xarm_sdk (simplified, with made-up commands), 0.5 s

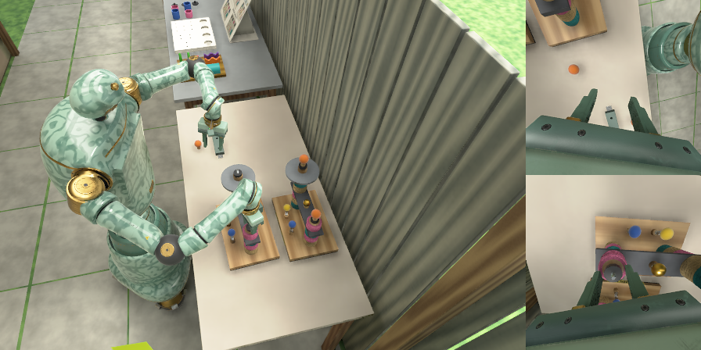R 570 -218 206, 0 1 -100, -54 84 1, 41. L 403 149 228, -9 -12 -99, -98 21 6, 56. Base. Camera 625 -856 1309, -1 62 -79, 100 2 0
right.set_servo_cartesian([569.9, -217.8, 205.6, 179.4, 0.1, -147.2])
right.set_gripper_position(315)
left.set_servo_cartesian([402.6, 149.4, 228.2, 176.6, -7.6, -101.7])
left.set_gripper_position(430)
base.move(0.0, 0.0, 0.0)

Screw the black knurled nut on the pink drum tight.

right.set_servo_cartesian([569.5, -217.3, 204.9, 179.7, 0.4, -130.9])
right.set_gripper_position(152)
left.set_servo_cartesian([402.6, 149.3, 228.1, 176.5, -7.5, -101.7])
base.move(0.0, -0.1, 0.0)
